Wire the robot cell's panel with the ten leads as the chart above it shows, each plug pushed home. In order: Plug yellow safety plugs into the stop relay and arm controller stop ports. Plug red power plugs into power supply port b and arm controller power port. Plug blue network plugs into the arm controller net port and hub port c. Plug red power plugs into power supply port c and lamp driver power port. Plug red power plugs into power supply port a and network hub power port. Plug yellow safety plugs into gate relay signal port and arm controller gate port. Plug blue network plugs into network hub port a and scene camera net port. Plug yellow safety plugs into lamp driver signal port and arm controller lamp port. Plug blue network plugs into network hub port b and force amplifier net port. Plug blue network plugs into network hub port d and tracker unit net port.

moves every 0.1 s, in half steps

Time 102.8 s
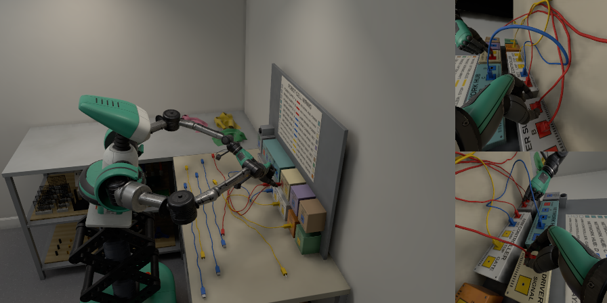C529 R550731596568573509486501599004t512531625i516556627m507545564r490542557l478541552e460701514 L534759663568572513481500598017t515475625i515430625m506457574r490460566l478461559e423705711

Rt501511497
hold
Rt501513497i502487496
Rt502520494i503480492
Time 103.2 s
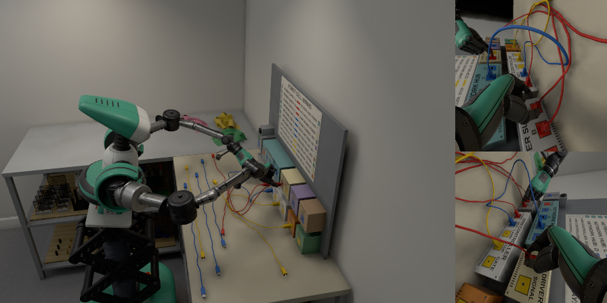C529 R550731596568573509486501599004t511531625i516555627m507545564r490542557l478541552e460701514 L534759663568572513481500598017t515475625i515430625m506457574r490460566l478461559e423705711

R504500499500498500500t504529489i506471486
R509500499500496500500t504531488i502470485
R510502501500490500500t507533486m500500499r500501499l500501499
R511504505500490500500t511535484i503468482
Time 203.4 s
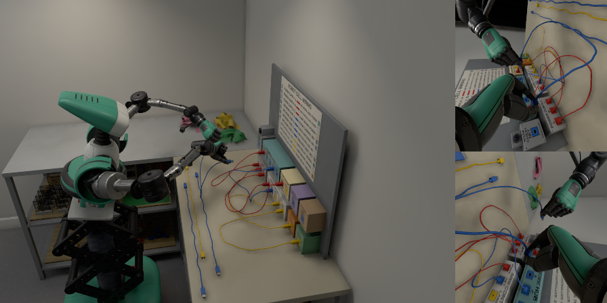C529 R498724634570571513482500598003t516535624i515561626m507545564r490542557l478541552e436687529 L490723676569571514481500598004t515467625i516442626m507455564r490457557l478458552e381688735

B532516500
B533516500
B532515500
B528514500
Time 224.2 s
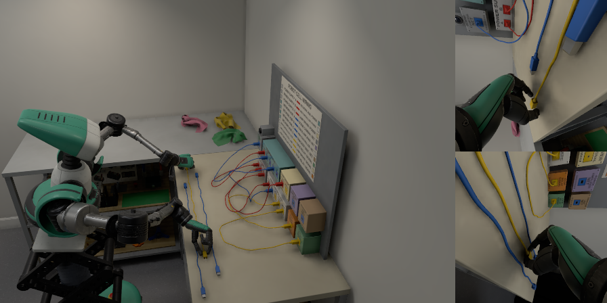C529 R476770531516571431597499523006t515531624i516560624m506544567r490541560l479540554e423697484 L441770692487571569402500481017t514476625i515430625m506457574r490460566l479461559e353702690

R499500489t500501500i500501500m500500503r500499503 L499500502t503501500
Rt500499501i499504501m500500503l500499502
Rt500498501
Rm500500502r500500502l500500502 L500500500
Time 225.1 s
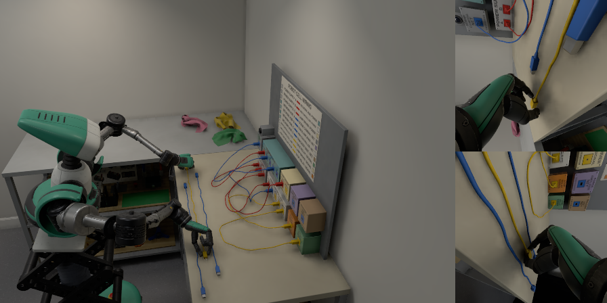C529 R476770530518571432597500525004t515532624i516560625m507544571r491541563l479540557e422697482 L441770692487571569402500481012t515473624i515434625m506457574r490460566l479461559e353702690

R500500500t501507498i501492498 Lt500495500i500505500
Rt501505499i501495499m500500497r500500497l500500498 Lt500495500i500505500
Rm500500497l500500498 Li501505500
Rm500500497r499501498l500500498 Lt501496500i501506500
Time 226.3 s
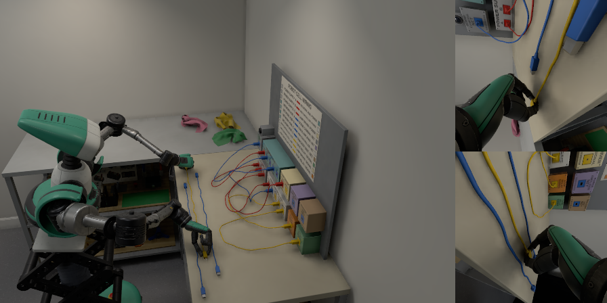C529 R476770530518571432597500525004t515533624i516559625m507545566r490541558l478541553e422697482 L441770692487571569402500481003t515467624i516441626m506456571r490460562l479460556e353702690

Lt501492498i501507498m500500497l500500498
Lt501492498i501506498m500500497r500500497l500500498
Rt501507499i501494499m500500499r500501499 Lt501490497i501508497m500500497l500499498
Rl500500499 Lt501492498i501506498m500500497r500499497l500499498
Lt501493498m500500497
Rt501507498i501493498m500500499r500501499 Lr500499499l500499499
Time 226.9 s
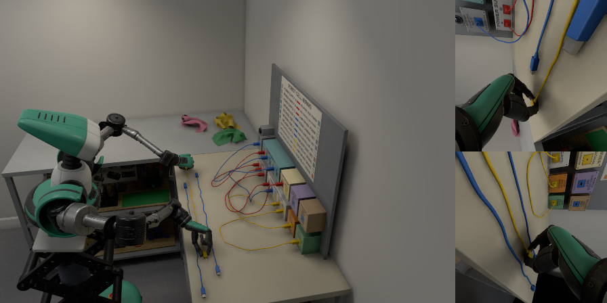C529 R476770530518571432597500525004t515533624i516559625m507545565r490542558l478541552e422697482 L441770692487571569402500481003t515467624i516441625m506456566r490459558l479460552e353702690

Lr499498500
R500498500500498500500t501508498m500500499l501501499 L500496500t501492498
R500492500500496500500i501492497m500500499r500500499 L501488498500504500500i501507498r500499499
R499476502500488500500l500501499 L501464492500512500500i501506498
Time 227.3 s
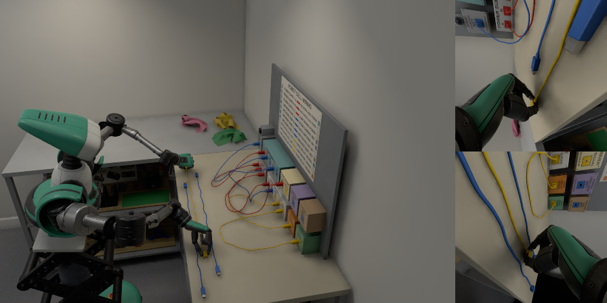C529 R476769530519571432596500527004t515533624i516558625m507545564r490543557l478542551e422697481 L441768692488571570401500483003t515467624i516441626m506456565r490458558l478459552e352702691

R496460505500480500500t501509497m500500499 L501440484500520500500
R494448506500474500500 L502422473500528500500
R493442508500468500500i501491497r500501499e472474462 L504416468500532500500
R495442509500466500500e468474456 L508418463500536500500
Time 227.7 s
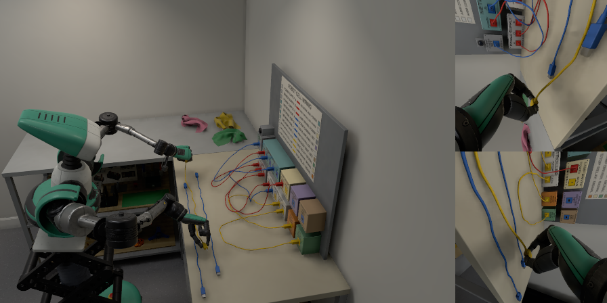C529 R475758532533570437589500546003t515533624i516559625m507545563r490543556l478542551e417692474 L443752686503571571400500503003t515467624i516441626m506456565r490458557l478459552e344701692

R497446510500464500500t502510497e464480455 L509426457500538500500i501508498e479496500
R497446510500464500500i502490497e462488454 L512434449500538500500m500500499e478492504
R496448511500462500500t502511497i502489497e463490459 L513442445500538500500t501491497i501510497e487494502
R498448514500462500500t501512496i502488496 L517446440501540498500t501489496i502511496m500499498r499499499l500499499e494492498
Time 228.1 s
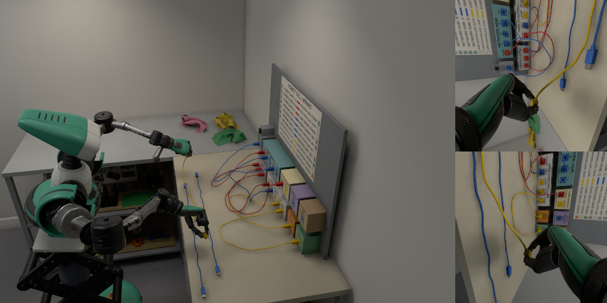C529 R475747534548570448573500568003t515533624i516559625m507545563r490543556l478542551e410689465 L446739675522570567405500531003t515466624i516441626m506456564r490458557l478459552e339700693

R498450514500464500500t501513496i502487495 L518454436500540500500t501487496i502512496e501490496
R497452516502464501500t501515495i502486494 L519460433500538500500t501486495i502514495e508484496
R498454518502464501500 L522466429500538500500t502484495i502515495
R500454521500462500500i502486495 L523470428498538499500
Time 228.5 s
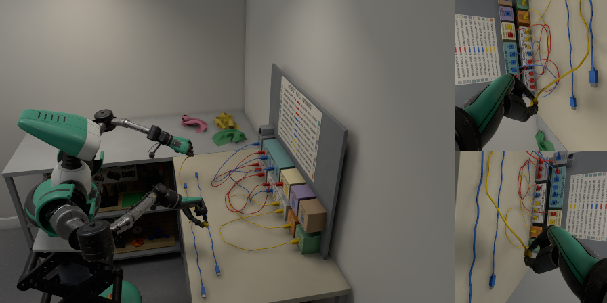C529 R475736539561571464550500587003t515534624i516558625m507545563r490543556l478542551e402688458 L452730659542570557419500559003t515466624i516441626m506455563r489457556l478458551e342696692

R501454523500462500500 L523476428498538499500
R502456528500464500500 L525482428500540500500t502485495i503515494r500500499
R501460530502464501500 L526486424500540500500
R502462532502462501500 L528492425500538500500e535478488
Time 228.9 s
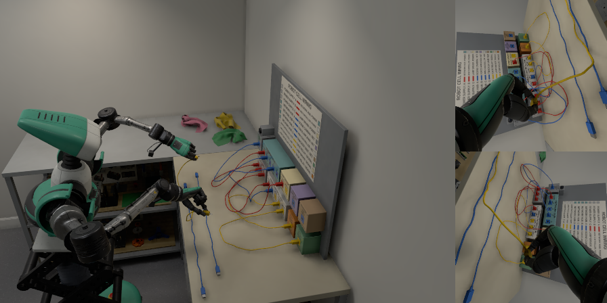C529 R476728545568571480529500596003t515534624i516558625m507545563r490543556l478542551e400688456 L457728645554570546436500577003t515466624i517441626m506455563r490457556l478458551e347693691

R506466533500462500500 L528494425500538500500e535478488
R507472538500464500500 L530496426498540499500e540484485
R508474542500464500500 L530500426498540499500e540486485
R510482543500464500500 L529508427500538500500e548486480
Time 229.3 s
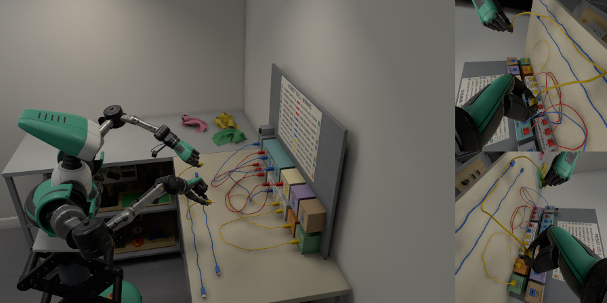C529 R477723554570571498503501600003t515534624i516558625m507545563r490543556l478542551e401686458 L464727628565570529460500592003t515466624i517441626m506455563r490457556l478458551e355689688

R513488544501464498500 L533512429500536500500
R519496546503470499500 L538518426500530500500
R523504547502478501500e533496536 L542526427498524499500
R524510543500486500500e531496535 L542530434498516499500
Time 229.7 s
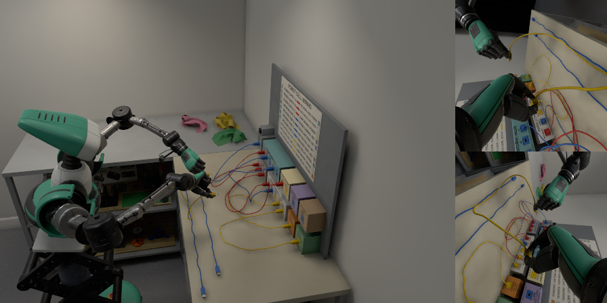C529 R481722564570571512483500599003t515534624i516558625m507545563r490543556l478542551e407685464 L472732613569571515479500598003t515466624i517441626m506455563r490457556l478458551e368688682

R523512534500492500500e525498529 L538528447
R514506521 L523518465
R505504510 L509510484
L501502496t503487496i501513495
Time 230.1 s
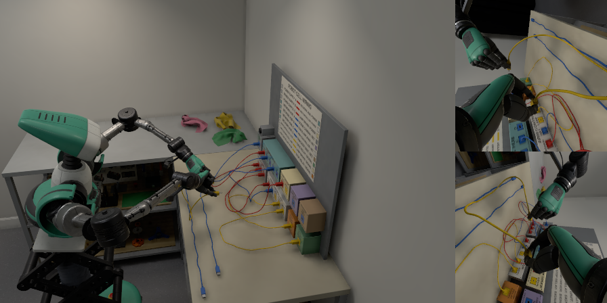C529 R484724569569571513481500598003t515534624i516558625m507545563r490543556l478542551e411684469 L477735606569571514480500598003t515466624i517441626m506455563r490457556l478458551e376689677

Lt502492498i500508497
R500500500 L500500500500502500500t502494498i500506498
Lm500500501r500500501l501501501
hold
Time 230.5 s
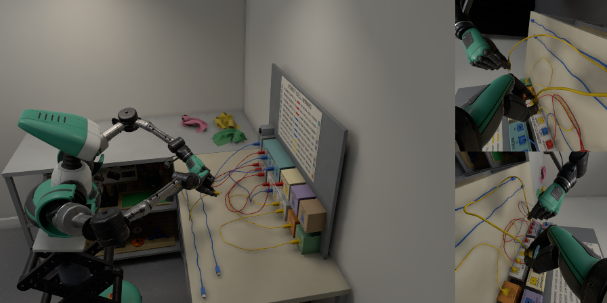C529 R484724569569571513481500598003t515534624i516558625m507545563r490543556l478542551e411684469 L477736606570571513481500598004t516467624i516441625m506455563r490457556l478458551e376689677

hold
B501500500
B505499500
B511499500
B518498500
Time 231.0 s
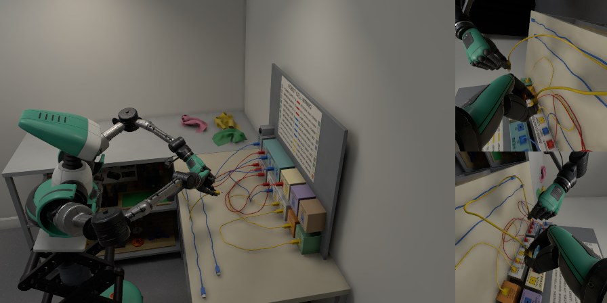C529 R485723569570571513481500598003t515534624i516558625m507545563r490543556l478542551e413684469 L478735606570570513481500598004t516467624i516441625m506455564r490457557l478459552e378689677

B523498500
B528497500
B532497500
B535497500
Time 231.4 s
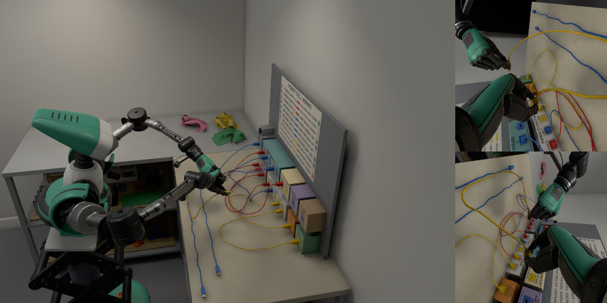C529 R497724570569571513481500598003t515534624i516558625m507545563r490543556l478542551e424684470 L490735608570571513481500598004t516467624i516441625m506455564r490457557l478459552e389689678

Rt503514496 B536497500
B537496500
B538496500
B536497500
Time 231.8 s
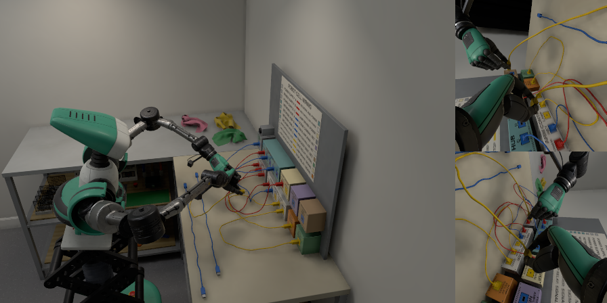C529 R513724572569571513481500598003t516534624i516558625m507545563r490543556l478542551e440684472 L505735609570571513481500598004t516467624i516441625m506455564r490457557l478459552e405689680

B533497500
B530497500
B526498500
B520498500
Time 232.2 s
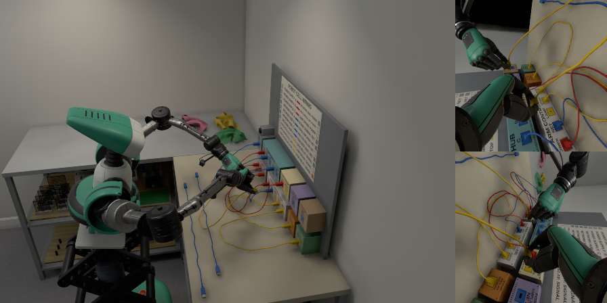C529 R526724573569571513481500598003t516534624i516558625m507545563r490543556l478542551e452684474 L518736611569571513481500598004t516467624i516441625m506455564r490457557l478459552e417689681

B514499500
Lt500493498i501507498m500501501 B509499500
hold
hold
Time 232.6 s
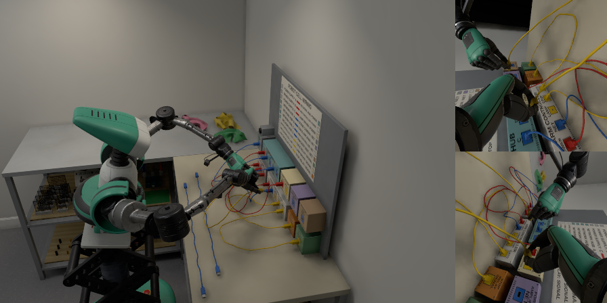C529 R530724574569571513481500598003t516534624i516558625m507545563r490543556l478542551e456684474 L523736611569571513481500598003t515466624i516441625m506456564r490457557l478459552e422689682

hold
R500498500 L502500501
R508502502 L508508501
R518506508 L520522498
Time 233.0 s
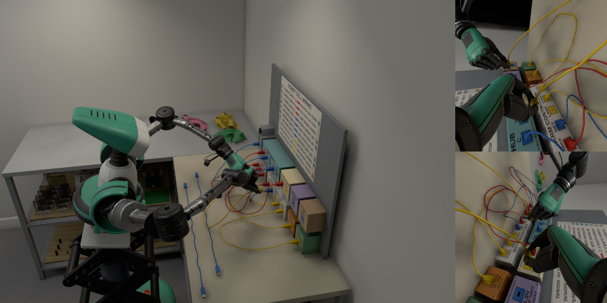C529 R530724574569571513481500598003t516534624i516558625m507545563r490543556l478542551e457684474 L523736611570571513481500598003t515466624i516441625m506456564r490457557l478459552e422689681

R529510513 L533540496
R541516517 L543562497
R548522519t501514495 L549576497
R552524521 L553582498t500492498i501509497m500499500e542540467
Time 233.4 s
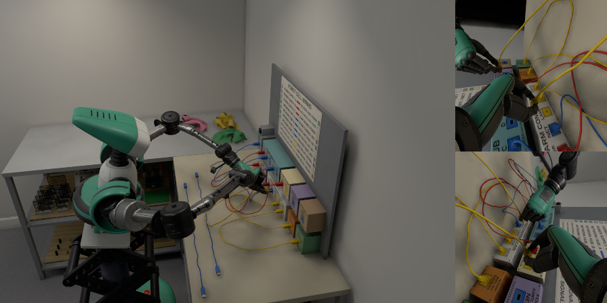C529 R538727577569571513481500598003t516534624i516558625m507545563r490543556l478542551e461687480 L531748611569571513481500598003t515466624i516441625m506456564r490457557l478459552e429695677

R551522518 L552578500t501490498i502511497m500499499e537544468
R542514513 L544560501t501489497i502512496r500500499l500500499e530540472
R531510508 L535544503t501487496i502513495m500500499
R517500505 L522520503t501485495i502515494l500499499
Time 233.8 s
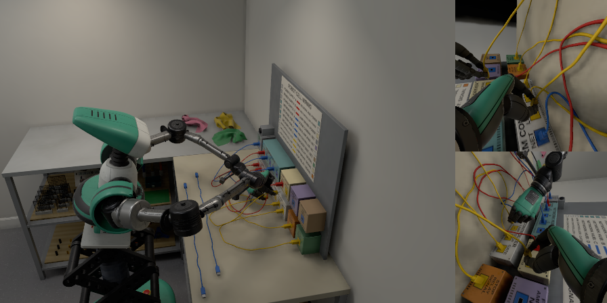C529 R547731580569571513481500598003t515534624i516558625m507545563r490543556l478542551e466690487 L541761611569571513481500598003t515466624i516441625m506455563r490457556l478459551e436704671

R506502502 L508510502t501490497i502510497m500500499r500499499
L502500501t501492498i501508498
R500498500501500498500 Lt501493498i501506498
Lt501494498i501507498m500500501r500500501l500501501
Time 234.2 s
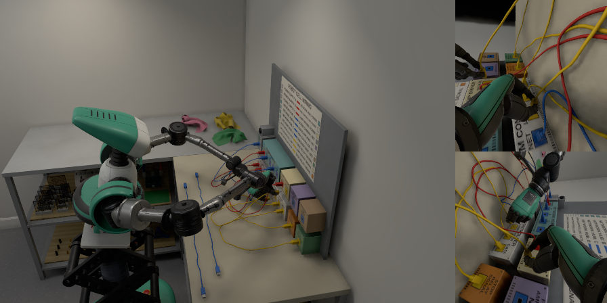C529 R548731581569571514481500598003t515534624i516558625m507545563r490543556l478542551e466691488 L542762611570571513481500598003t515466624i516441626m506455563r490457556l478458551e436705670

hold
L501498503r500501501l501501501
R510498501497498503500 L508498509501498503500
R520496504496496505500 L514498515501496504500
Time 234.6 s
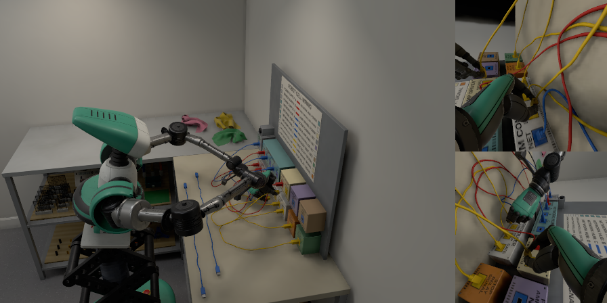C529 R549731581569571513480501598003t515534624i516558625m507545563r490543556l478542551e468692490 L543762612569571514480500598004t515467624i516441626m506455564r490458557l478459552e437706670

R521498507498496506500 L517500512
R517502505 L515502507
R511500504 L512500502
R510498501 L510498503
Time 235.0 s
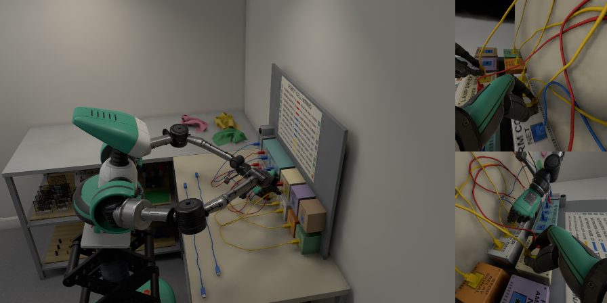C529 R553732582567573514479501598003t515534624i516558625m507545563r490543556l478542551e469693492 L546763613568572515480500598004t515467624i516441626m506455564r490458557l479459552e438707668

L506498502
hold
hold
hold
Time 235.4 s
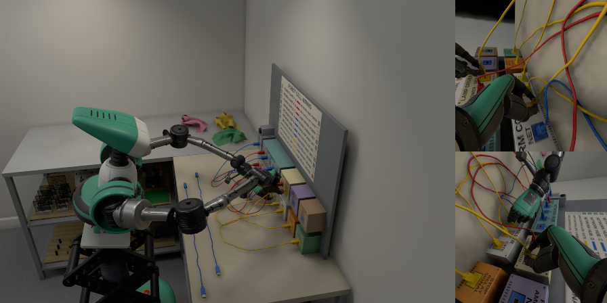C529 R553731582567573514479501598003t515534624i516558625m507545563r490543556l478542551e469693493 L547762613568572514480500598003t515467624i516441626m506455564r490458557l479459552e438708668

hold
R502498501
hold
hold
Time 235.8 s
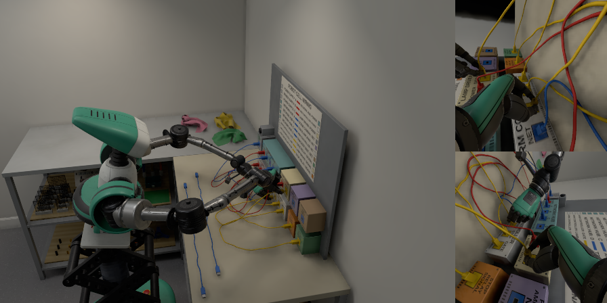C529 R553731582567573514479501598003t515534624i516558625m507545563r490543556l478542551e469693493 L547762614568572515480500598003t515467624i516441626m506455564r490458557l479459552e438708668

hold
R504500499t503523491i505477490r500499501 L504500501t502489497i502511496m500500501l500500501
R507502498t505532485i507468483 L505500504t502484495i502516494
R509502499500502500500t505533484i507467482e502494507 L507500504500502500500t502482494i503518493m500500499l500499500
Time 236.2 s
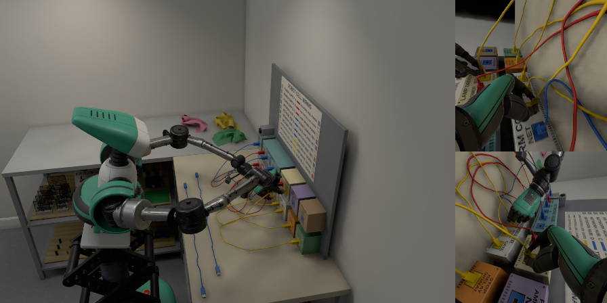C529 R554731582567573514479501598002t515535624i516558625m507545563r490542556l478542551e469694494 L547762614568572514480500598003t515466624i516442625m506455564r490458557l478459552e438708668

R509502499r500501500 L508500502t502478492i503521491m500500499r500499499l500499499
L508500502t503475490i505524489
Lt503472488i505527487
R507502498 Lt504469486i506530485
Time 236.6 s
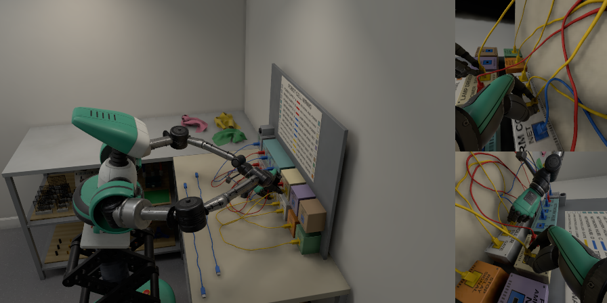C529 R554731582567573514479501598001t515535623i516558625m507545563r490543556l478542551e469693494 L547762614568572514481500598002t515465624i516442625m507455563r490457556l478458551e438709667

Lt504466483i507533482
L506502502
R513504498500502500500 L511504506
R521506498 L518506508500502500500m500500499
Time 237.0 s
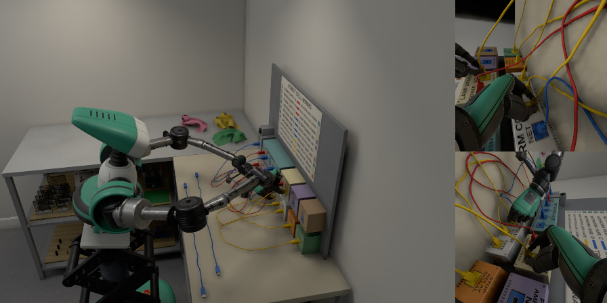C529 R555731582567573513480501598001t515535623i516558625m507545563r490543556l478542551e470693495 L548762614568572514481500598001t515465624i516442625m507455563r490457556l478458551e439710667

R525508500 L522506509
R528506498 L524506510
R530506497 L527506513
R531508495 L527508515
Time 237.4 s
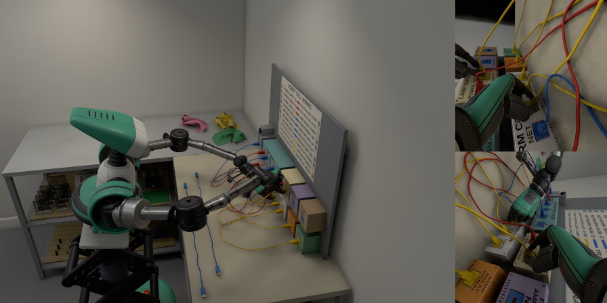C529 R556731582567573514479501598001t516535623i516558625m507545563r490543556l478542551e471694497 L550762614569572513482500598001t516464623i516441625m507455562r490457556l478458551e440712665

R528506496 L525506512
R522504496 L518504508
R521506498 L520506509
R521508500 L521508507
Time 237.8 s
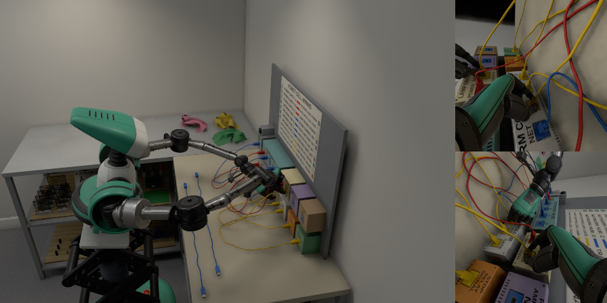C529 R557731583567573514479501598001t517535623i516558625m507545563r490543556l478542551e471695498 L550762614568572512482500598001t517464623i516441625m507455562r490457556l478458551e440713664

R521510498 L518510508
R523510495 L520510510
hold
R523508495 L520508510
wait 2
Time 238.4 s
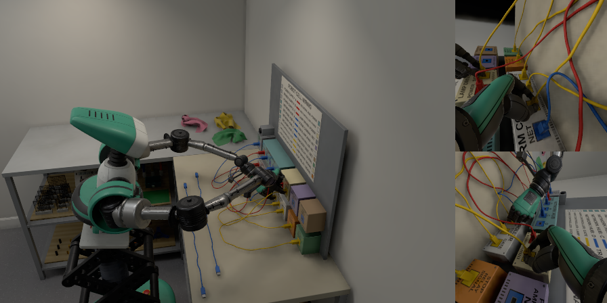C529 R557731583567573514479501598001t517535623i516558625m507545563r490543556l478542551e471695498 L550762614568572512482500598001t517464623i516441625m507455562r490457556l478458551e440713664

R513504498 L510506507
R503500497 L501504503
R497500497 L496502499e495482509
R492498498 L492500498
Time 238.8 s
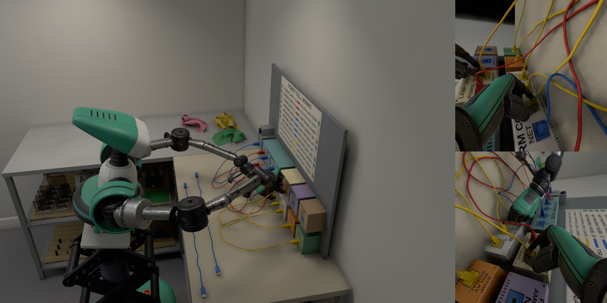C529 R557731583567573513480501598001t517535623i516558625m507545563r490543556l478542551e470694496 L550762614569572513482500598001t515464623i516441625m507455562r490457556l478458551e439711666

hold
R494498498 L494500498t504474489i505528487r500500499l500500499
hold
Lt505471487i506532484
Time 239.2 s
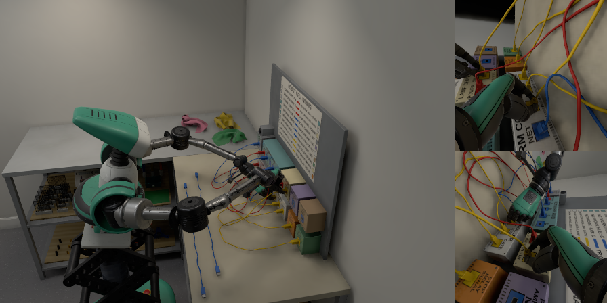C529 R556731583567573513480501598001t515535623i516558625m507545563r490543556l478542551e470693495 L549763614568572513481500598001t514464623i516441626m507455562r490457556l478458551e439710666

Rt503525489i505474488 Lt504476490i504526488
R501498498t501509497i502491497 L500498500t501492497i501509497
R504498499t500499500i500501500 L504498501t500501500i500499500
R504498499t500499500i500501500 L504500501t500501500i500499500
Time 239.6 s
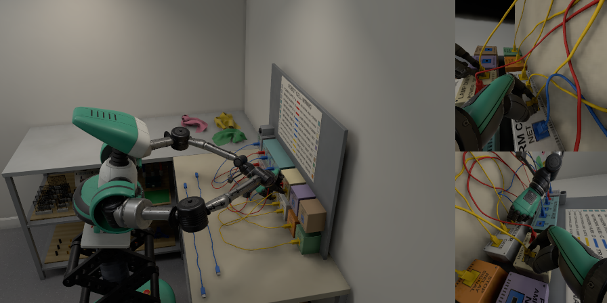C529 R556731583567573513480501598003t516534624i516560626m507545563r490543556l478542551e470694496 L550762614568572513481500598003t515465623i516440626m507455562r490457555l478458550e439710666

Rt500498500i500501500 L502500501t500502500i500498500
R494498498t500498500i500501500 L494496498t500502500i500498500
R482494496t499494500i499504499m500500502r500499501l500499501 L483492495t500506500i499495499m500500502r500501502l500501501
R468486494t500492500i499509499m500499505r500499502l500500503e487478475 L469478492t500508500i499492499r500501504l501503503
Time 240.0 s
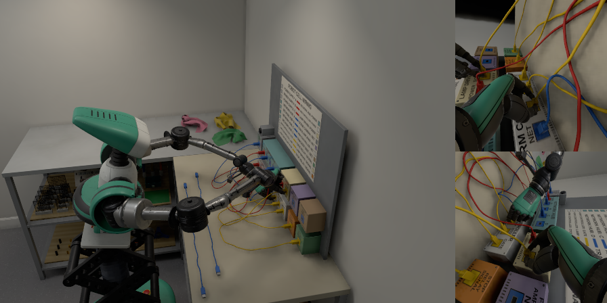C529 R556731582567573513480501598007t515531624i516563626m507545563r490543556l478542551e470693495 L548762614568572513481500598007t515469624i516437626m507455563r490457556l478458550e439709667

R458480493m500499504r500498503l500499504 L455464490i499494500m500500505r500502507l500501504
R448478492i500504500m499499507r500498507l501498506 L441446488m500502508r500500505l501502505
R442482490t500498501m499500506 L433434485t501502501m500502508r500501503l501501505e464434535
R442484490m500500506l501499502 L435422486m500502504r500500502l501501504e461436532
